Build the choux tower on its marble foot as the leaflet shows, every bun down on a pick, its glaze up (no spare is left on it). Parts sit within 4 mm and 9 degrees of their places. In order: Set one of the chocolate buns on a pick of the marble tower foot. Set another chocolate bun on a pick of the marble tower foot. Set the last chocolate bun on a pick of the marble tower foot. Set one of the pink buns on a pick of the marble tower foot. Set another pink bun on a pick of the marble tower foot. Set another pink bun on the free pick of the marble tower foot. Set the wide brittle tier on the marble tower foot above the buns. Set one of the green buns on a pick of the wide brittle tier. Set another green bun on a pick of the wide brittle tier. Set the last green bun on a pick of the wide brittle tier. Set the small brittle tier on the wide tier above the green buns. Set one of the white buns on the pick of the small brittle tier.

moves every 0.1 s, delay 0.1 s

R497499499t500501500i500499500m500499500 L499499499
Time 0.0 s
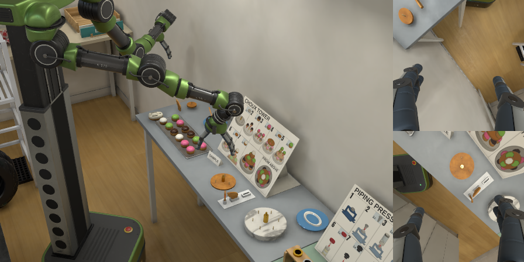C534 R521800665500600500598500480126t500425646i512574647m488574647e460708662 L443801897500600500402500520126t500575645i512426647m488426647e418761820

R499501498498502499500t500509500i500491500m500491500
R503504497496505497500t500512500i500488500m500488500
R507506495493510495500t500511500i500489500m500489500
R510509494490514493500t500510499i500490499m500490499
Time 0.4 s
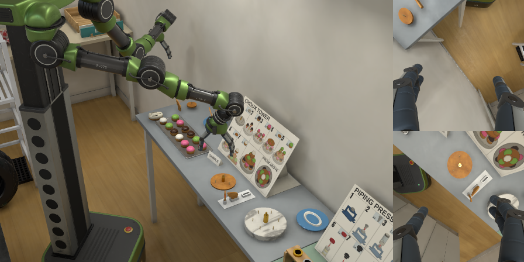C534 R523802664502600496597497474109t500436646i512562647m488562647e459711662 L443801897500600500402500520126t500575645i512426647m488426647e418761820

R510510493489516492500t500511500i500489500m500489500e490531504
R510509494489517491500t500511500i500489500m500489500e490532505
R507508494490518491500t500512500i500488500m500488500e490530505
R506506495490518491500t500511500i500489500m500489500e490526505
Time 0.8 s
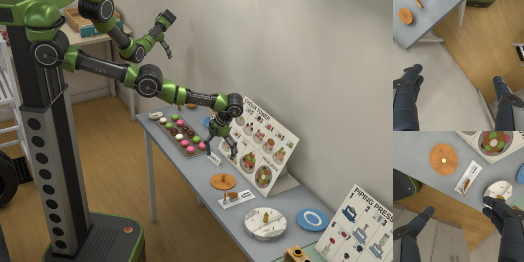C534 R528805662509598481588483456084t500449646i512550647m488550647e455722663 L443801897500600500402500520126t500575645i512426647m488426647e418761820

R504506495491519492500t500511500i500489500m500489500
R502505496492519492500t500511500i500488500m500488500
R500504497492519491500t500512500i500488500m500488500
R498504498493519491500t500503500i500497500m500497500
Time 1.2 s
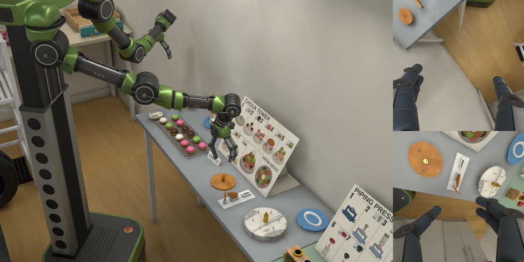C534 R530807660513594468574469440057t500462646i512536647m488536647e451731665 L443801897500600500402500520126t500575645i512426647m488426647e418761820

R495502498494520491500t500512498i500491499m500491499
R494501499495520492500t500503499i500498499m500498499
R492501500495520492500t500511497i500491498m500491498
R491501501496520492500t500499500i500500501m500500501
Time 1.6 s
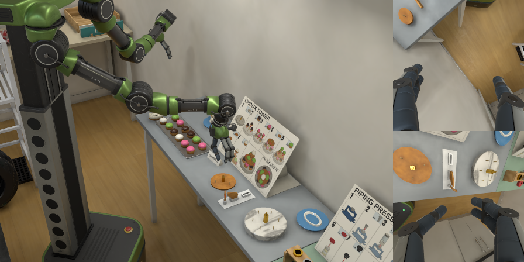C534 R529808660513590458553458426044t500470644i512530646m488530646e444741666 L443801897500600500402500520126t500575645i512426647m488426647e418761820

R489501501497521492500t500498501i500501501m500501501
R487500502498521492500
R485499503499521492500i500501500m500501500
R484498504500521492500
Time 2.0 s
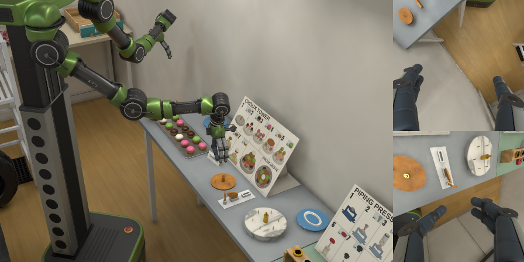C534 R525809661510587452528451417046t500468645i512531647m488531647e437749667 L443801897500600500402500520126t500575645i512426647m488426647e418761820

R483498505500521493500
R482498506501521493500
R480498507502521493500
R478497508503521493500
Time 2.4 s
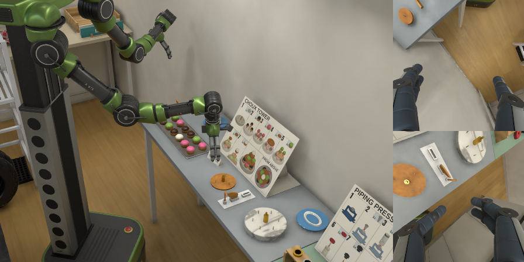C534 R519808663505587451501451413046t500468645i512531647m488531647e430757667 L443801897500600500402500520126t500575645i512426647m488426647e418761820

R477496509504521493500
R477496509504521493500
R476496510505520493500
R475495511506520494500
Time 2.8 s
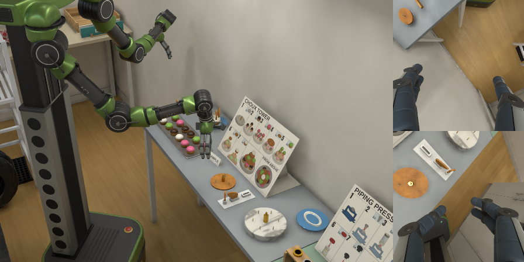C534 R511807667500589455474457414046t500468645i512531647m488531647e421764668 L443801897500600500402500520126t500575645i512426647m488426647e418761820

R474494512507520494500
R474493513508520494500
R474493514508520494500
R473492514509520495500
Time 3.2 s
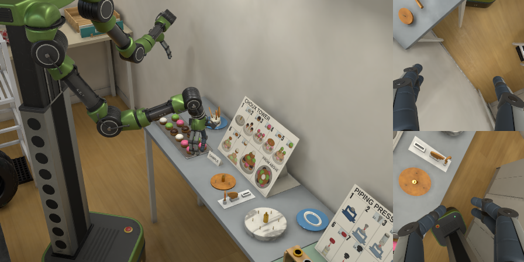C534 R502805672497593464450468420046t500468645i512531647m488531647e411769667 L443801897500600500402500520126t500575645i512426647m488426647e418761820

R473490514510519495500
R472489515511519495500
R472488516511518495500
R471487517512518495500
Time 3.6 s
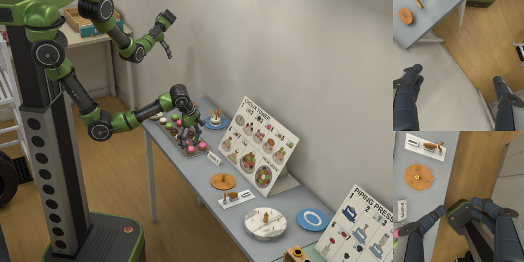C534 R492801678496597477431481431046t500468645i512531647m488531647e401774667 L443801897500600500402500520126t500575645i512426647m488426647e418761820

R471485517513518495500
R471484517513517495500
R474485515512515496500
R479487512510512497500
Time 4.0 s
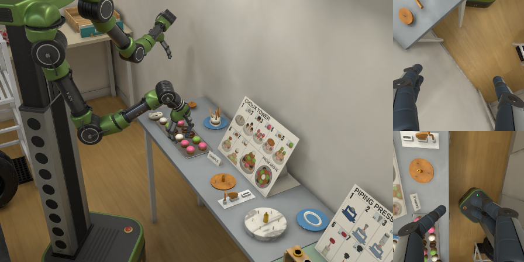C534 R482796684499600493417496445046t500468645i512531647m488531647e391777666 L443801897500600500402500520126t500575645i512426647m488426647e418761820

R486491507507508499500
R492495503504504500500
hold
hold
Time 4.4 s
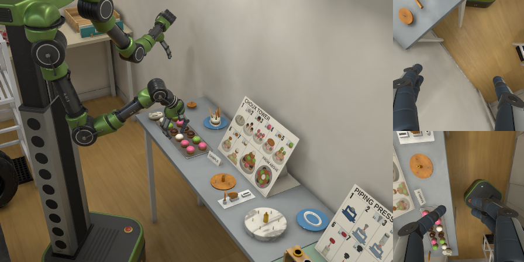C534 R479794687500600500413500451046t500468645i512531647m488531647e388778665 L443801897500600500402500520126t500575645i512426647m488426647e418761820

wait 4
R498499499
hold
hold
hold
B501500503
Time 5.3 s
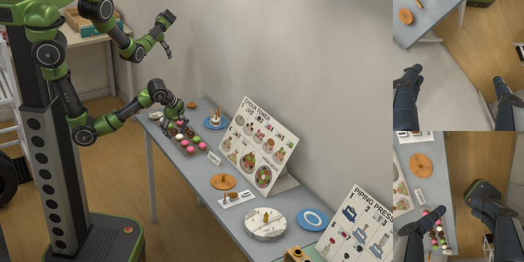C534 R479794686500600500413500451046t500468645i512531647m488531647e388778665 L443801897500600500402500520126t500575645i512426647m488426647e418761820

B502500512
B505500525
R499500499 B508500537
B510501548
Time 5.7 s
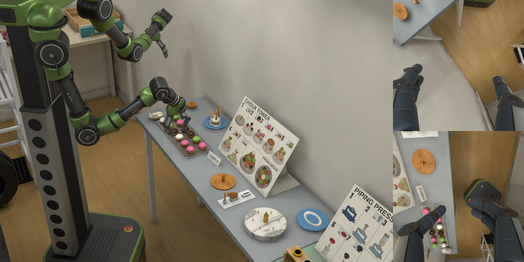C534 R482794694500600500416500445046t500468645i512531647m488531647e393778667 L433801902500600500401500514126t500575645i512426647m488426647e414761823

B511501557
B513501565
B515501572
B516502576
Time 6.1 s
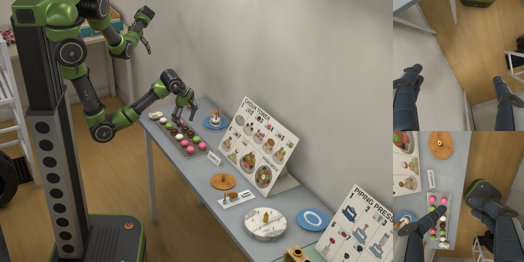C534 R491794717500600500428500431046t500468645i512531647m488531647e408778674 L403801912500600500400500495126t500575645i512426647m488426647e399761831

B516502578
L499499499 B515502578
B515502576
B514501572
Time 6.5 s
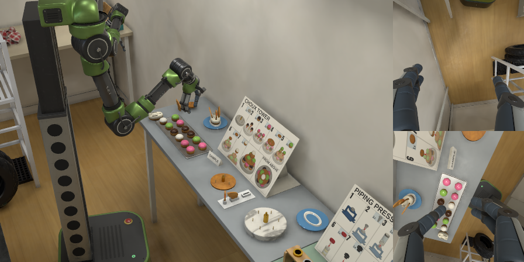C534 R495794747500600500446500416046t500468645i512531647m488531647e424778686 L364801917500600500404500472126t500575645i512426647m488426647e379761837

B513501566
B512501558
B510501548
B507500537
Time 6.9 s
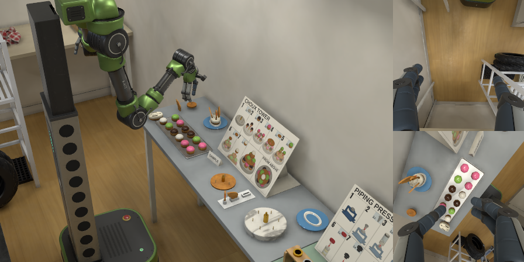C534 R493794770500600500462500408046t500468645i512531647m488531647e434778697 L335801914500600500410500455126t500575645i512426647m488426647e363761838

B505500526
B503500513
hold
hold
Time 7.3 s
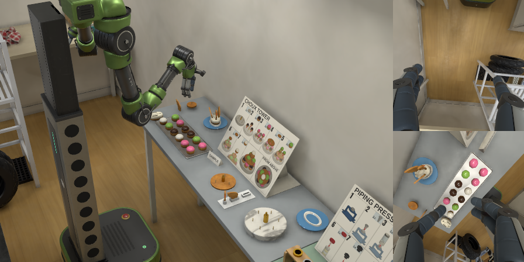C534 R492794776500600500466500406046t500468645i512531647m488531647e437778700 L327801912500600500413500451126t500575645i512426647m488426647e359761837

B500500500
R500503499e501503501 L500502499e500503501
R500508499e501509501 L500508499e500508501
R499515499e501516501 L500515499e500515501
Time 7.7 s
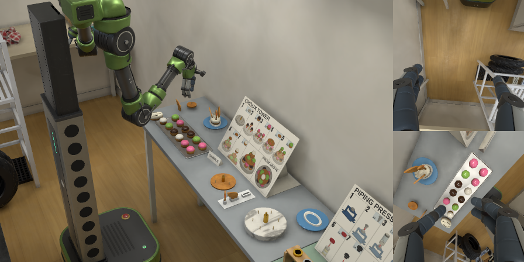C534 R492795776500600500466500406046t500468645i512531647m488531647e437779701 L327802912500600500413500451126t500575645i512426647m488426647e359762837

R499521499e500521501 L499521499e500521501
R499527498e499525500 L499527498e500524500
R500531498e499526499 L499530498e500526500
R500529498e499526499 L500528498e500526500
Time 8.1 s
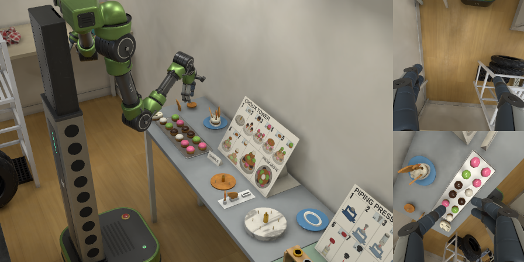C534 R492804776500600500466500406046t500468645i512531647m488531647e436787700 L327811912500600500413500451126t500575645i512426647m488426647e359770837

R500526499e500525500 L500525499e500525501
R500524499e500525501 L500524499e500524501
R500525499e500525501 L499524499e500524501
R499525499e500525500 L499525498e500525500
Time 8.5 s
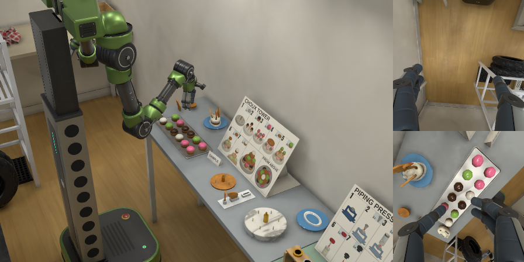C534 R492814776500600500466500406046t500468645i512531647m488531647e436796700 L327821912500600500413500451126t500575645i512426647m488426647e359779837

R499524498e500525501 L499523498e500525501
R499523498e501525501 L500523498e500525501
R500524498e501525501 L500523499e500525501
R500524499e501525501 L500524499e500525501
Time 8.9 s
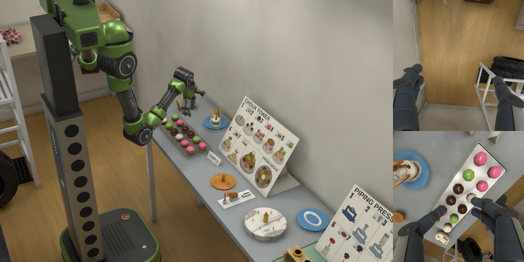C534 R492823776500600500466500406046t500468645i512531647m488531647e436805700 L327830912500600500413500451126t500575645i512426647m488426647e359789837

R500525499e501525501 L500524499e500525501
R500525499e501525501 L500524499e500525501
R499525499e500525501 L500524499e500525501
R499525499e500525501 L499524499e500525501
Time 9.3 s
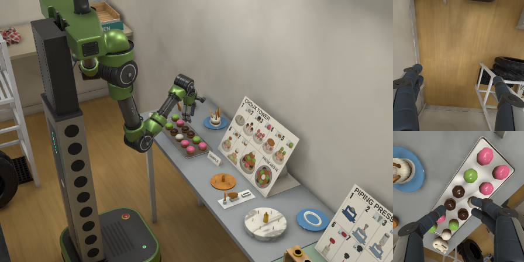C534 R492832776500600500466500406046t500468645i512531647m488531647e436814700 L327839912500600500413500451126t500575645i512426647m488426647e359798837

R499523499e501525501 L499523498e500525501
R500520498e502525502 L499520498e500524501
R500514499e503520503 L500514498e500520501
hold
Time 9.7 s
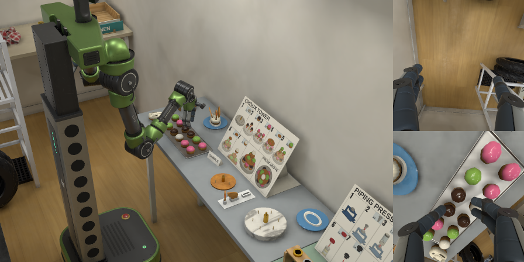C534 R492840776500600500466500406046t500468645i512531647m488531647e437823700 L327847912500600500413500451126t500575645i512426647m488426647e359806837

L500501499
hold
hold
hold
hold
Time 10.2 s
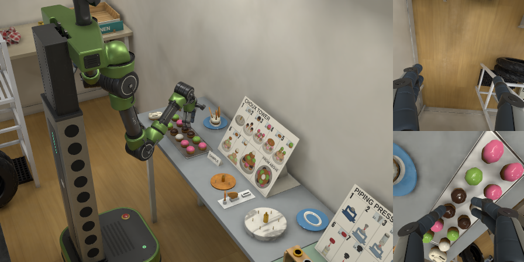C534 R492840776500600500466500406046t500468645i512531647m488531647e437824701 L327847912500600500413500451126t500575645i512426647m488426647e359807837

hold
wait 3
R502514498
R503527498
R503533498
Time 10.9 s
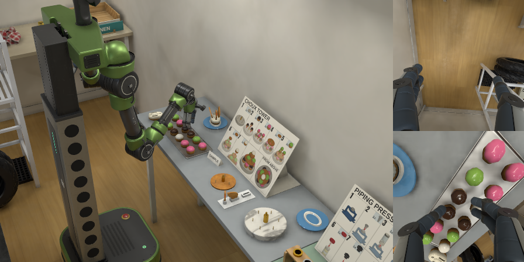C534 R493844776500600500466500406046t500468645i512531647m488531647e436824699 L327847912500600500413500451126t500575645i512426647m488426647e359807837

R501529498
R500522498
R500516499
R500509499
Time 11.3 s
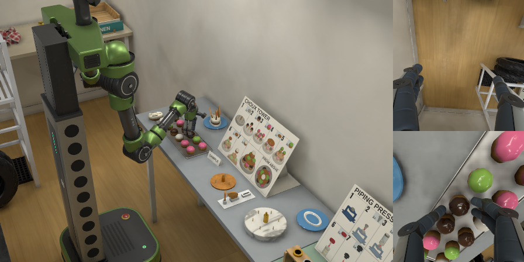C534 R493853776500600500466499406046t500468645i512531647m488531647e434825697 L327847912500600500413500451126t500575645i512426647m488426647e359807837

hold
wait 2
Rt500504500i500496500m500496500
Rt500505500i500495500m500495500
Rt500505500i500495500m500495500
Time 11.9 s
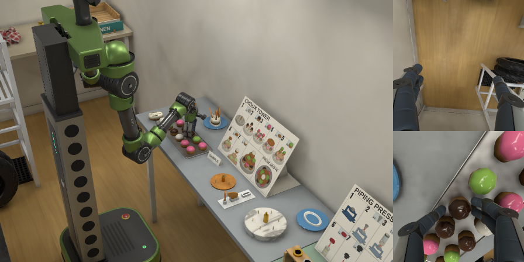C534 R493854776500600500466500406043t500470645i512530647m488530647e434825697 L327847912500600500413500451126t500575645i512426647m488426647e359807837

Rt500505500i500495500m500495500
Rt500505500i500495500m500495500
Rt500499500i500495500m500499500
Rt500503499i500498499m500498499
Rt500504499m500497499
R499498499t500506499
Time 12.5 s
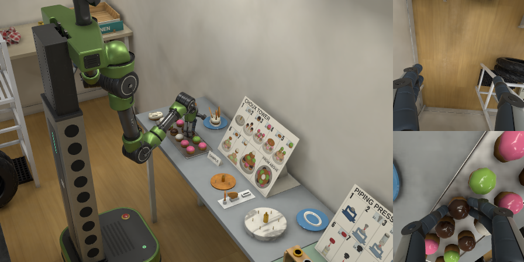C534 R493854776500600500466500406035t500473646i512524647m488525647e434825697 L327847912500600500413500451126t500575645i512426647m488426647e359807837

R499488498i500498499
R500477497t500504499
R506468487501502499500t500503499
R511466475500505500500
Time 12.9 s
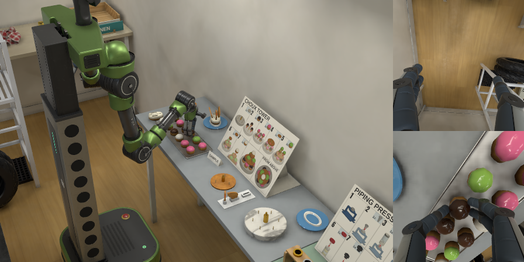C534 R493849775500600500466500406034t500475645i512525646m488525647e435825698 L327847912500600500413500451126t500575645i512426647m488426647e359807837

R518467461500508500500
R523470451500509500500
R526477445500510500500
R528483442500510500500
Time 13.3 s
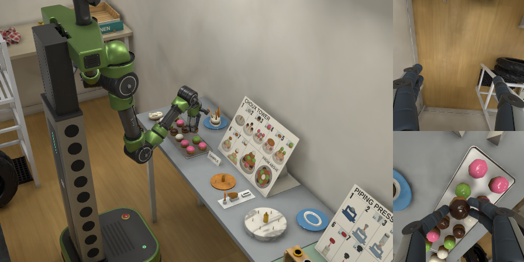C534 R500838762500600501458501409033t500475645i512525646m488525647e436825695 L327847912500600500413500451126t500575645i512426647m488426647e359807837

R529489440499510500500
R529492440499510500500
R529494439499510500500
R529495439500511500500
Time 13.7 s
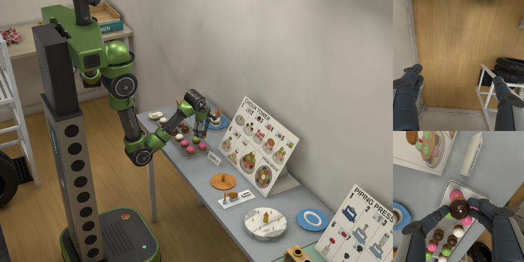C534 R511834741500600501447500415033t500475645i512525646m488525647e437825692 L327847912500600500413500451126t500575645i512426647m488426647e359807837

R529495439500511500500
R529496440499511500500
R529496440499510500500
R529496440499510499500
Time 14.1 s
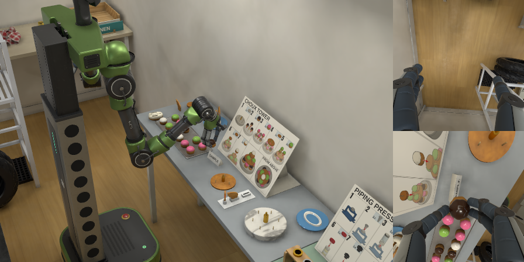C534 R521833720500600501436500423033t500475645i512525646m488525647e441824689 L327847912500600500413500451126t500575645i512426647m488426647e359807837

R529496439500510499500
R528496439499510500500
R529496439499510500500
R529496439499511500500
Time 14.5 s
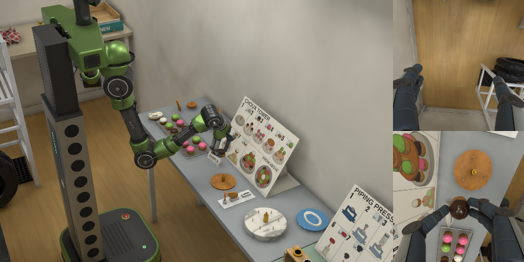C534 R532831699500600501427500432033t500475645i512525646m488525647e449823685 L327847912500600500413500451126t500575645i512426647m488426647e359807837

R529496439500511499500
R528495440500510499500
R528496439500510500500
R529496439499510500500
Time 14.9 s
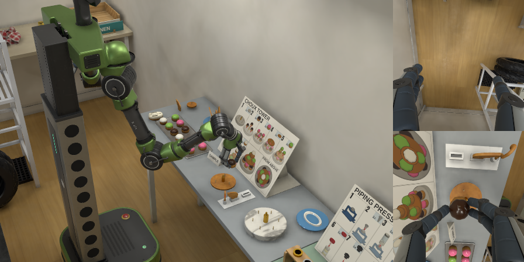C534 R543830677500600501418501442033t500475645i512525646m488525647e458820679 L327847912500600500413500451126t500575645i512426647m488426647e359807837

R529496439499511500500
R529496440499511499500
R528496440500510499500
R528496440500510499500
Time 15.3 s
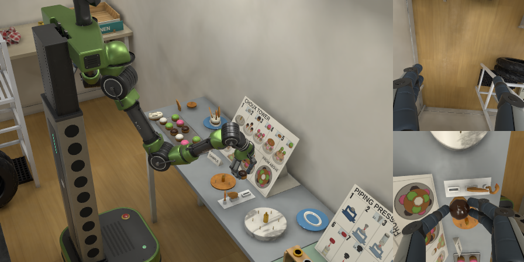C534 R554829656500600501412500453033t500475645i512525646m488525647e468814670 L327847912500600500413500451126t500575645i512426647m488426647e359807837

R528496439500510500500
R528497439499511500500
R528498439499511500500
R528500440499511499500
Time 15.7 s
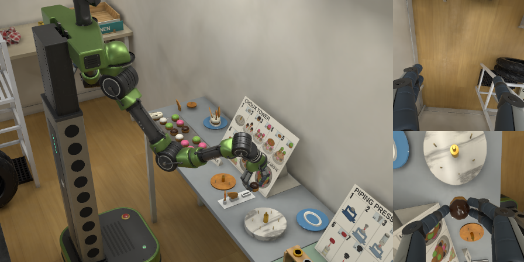C534 R564828634499600501406500465033t500475645i512525646m488525647e478805660 L327847912500600500413500451126t500575645i512426647m488426647e359807837

R527503440499510499500
R526506442499510499500
R521509451499509499500
R516510463499507499500
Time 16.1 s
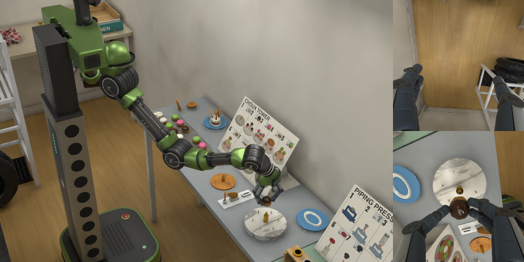C534 R574829613500600501403500477033t500475645i512525646m488525647e486793649 L327847912500600500413500451126t500575645i512426647m488426647e359807837

R509507479
hold
hold
hold
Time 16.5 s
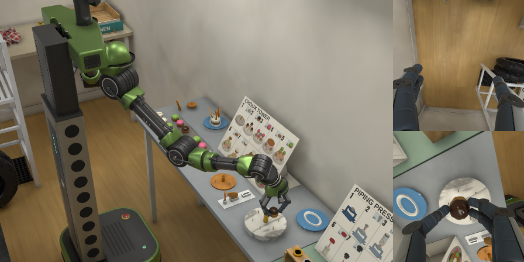C534 R578832606500600500402500482033t500475645i512525646m488525647e488790647 L327847912500600500413500451126t500575645i512426647m488426647e359807837

hold
hold
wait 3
R499499501
R499499502
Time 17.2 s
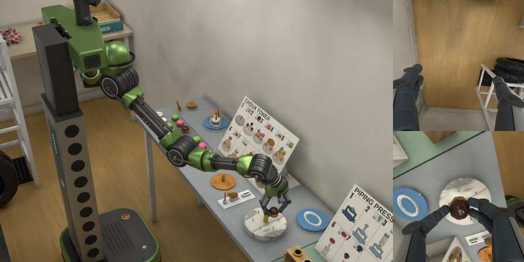C534 R578832606500600500402500482033t500475645i512525646m488525647e487790647 L327847912500600500413500451126t500575645i512426647m488426647e359807837

hold
hold
hold
R500512493501501500500
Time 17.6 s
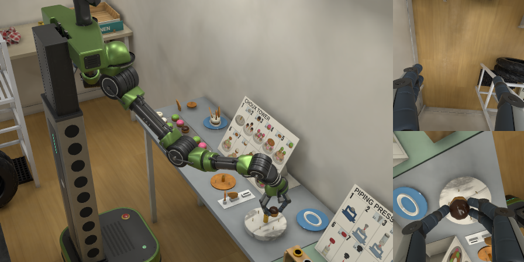C534 R578831607500600500402500482033t500475645i512525646m488525647e487790647 L327847912500600500413500451126t500575645i512426647m488426647e359807837

R501524488
R501530489
R500528494
R499523498
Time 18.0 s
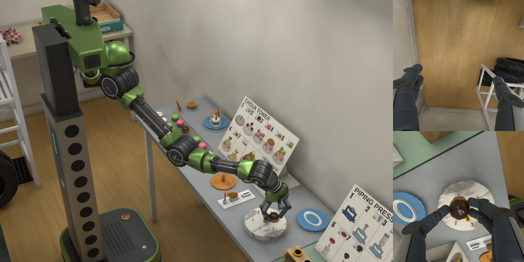C534 R578839604500600501402500483033t500475645i512525646m488525647e488789646 L327847912500600500413500451126t500575645i512426647m488426647e359807837

R499518500
R499514500
R499511500
R500509500i500498500m500497499
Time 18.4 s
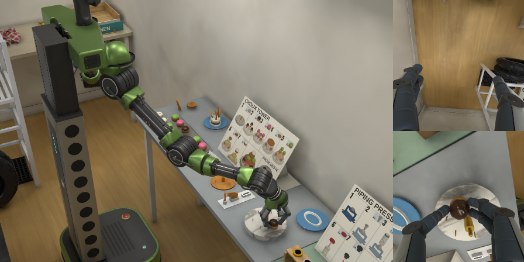C534 R578846603500600501402500483033t500475645i512525646m488525647e488789646 L327847912500600500413500451126t500575645i512426647m488426647e359807837

R500507500
hold
R499501500
hold
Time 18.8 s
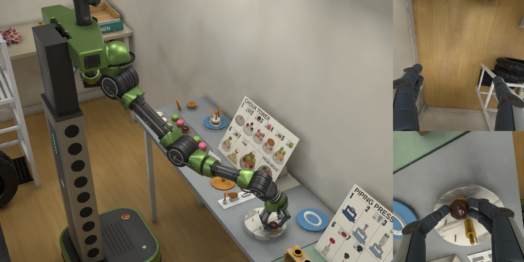C534 R578848603500600501402500483032t500475645i512524646m488524646e488789646 L327847912500600500413500451126t500575645i512426647m488426647e359807837

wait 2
Rt500501500i500499500m500498500
Rm500499500
Rt500499500i500501500m500501500
Rt500498500i500502500m500502500
Rt500496500i500504500m500504500
Rt500495500i500505500m500505500
hold
Rt500497500i500503500m500503500
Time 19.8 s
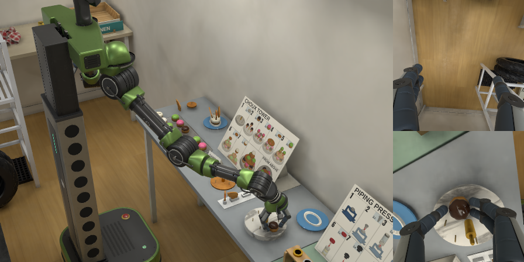C534 R578849603500600501402500483042t500470645i512529646m488529646e488789646 L327847912500600500413500451126t500575645i512426647m488426647e359807837

R499497500
R499489500
R498480501500499500500t500499500i500501500
R490470507500496500500
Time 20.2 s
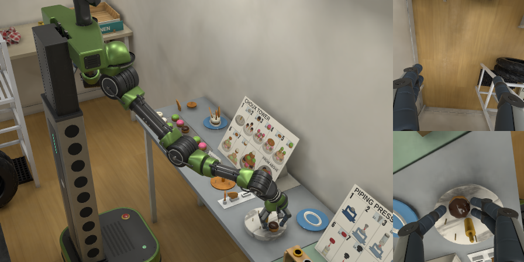C534 R578846603500600501402500482045t500469645i512530646m488530646e488789646 L327847912500600500413500451126t500575645i512426647m488426647e359807837

R481465516500492500500 L499500500
R474467532500489500500
R472473547500488500500
R472482558500488501500
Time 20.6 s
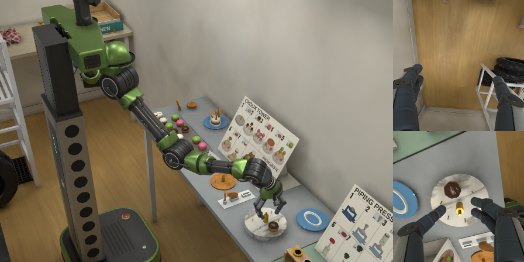C534 R571834613501600500404501471046t500468645i512531646m488530646e481798651 L327847912500600500413500451126t500575645i512426647m488426647e359807837

R473489562500488501500
R473495564501488501500
R472498563501488501500
R472500563501488501500
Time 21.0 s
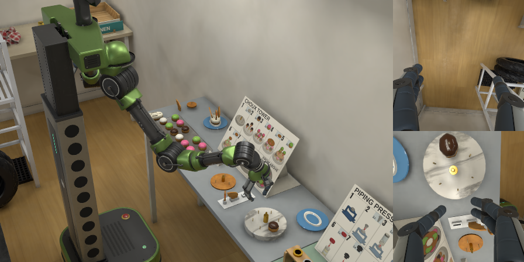C534 R561832635501600500409500458046t500468645i512531646m488530646e473809662 L327847912500600500413500451126t500575645i512426647m488426647e359807838

R472500563501488500500
R472501563501488500500
R471502562501489500500
R470503561501489501500
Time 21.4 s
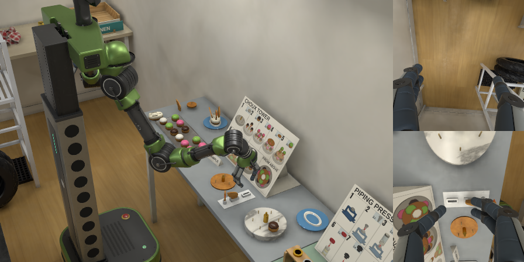C534 R551832658501600500416501445046t500468645i512531646m488530646e464816672 L327847912500600500413500451126t500575645i512426647m488426647e359807837

R470503561501488501500
R469504560500488501500
R469504560500488500500
R469504560501488500500
